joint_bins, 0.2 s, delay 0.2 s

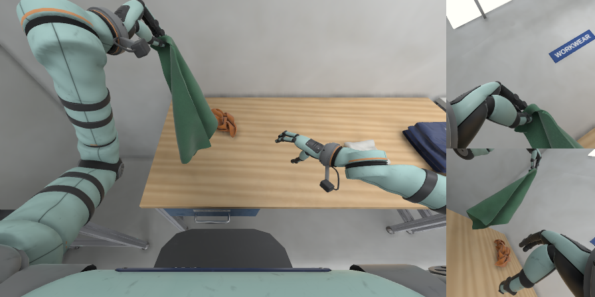R joints 11 79 -32 134 36 -24 46, 385 -206 1080, 36 30 -88, 68 57 47, 70, tips 12 -2 104, 18 81 105, 3 80 106. L joints 50 20 0 127 56 -112 69, 505 144 1361, 62 -33 -72, -76 -2 -65, 1, tips 14 -28 106, 20 -42 105, 2 -41 106. Torso joints 389. Base. Head 0 53. Camera 75 -1 1512, 59 0 -81, 0 -100 0

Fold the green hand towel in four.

129 129 128 128 130 128 128 220 128 128 128 128 128 128 128 128 128 130 129 128 127 129 127 129 0 128 128 128 128 128 128 128 128 128 126 128 128 128 128 128
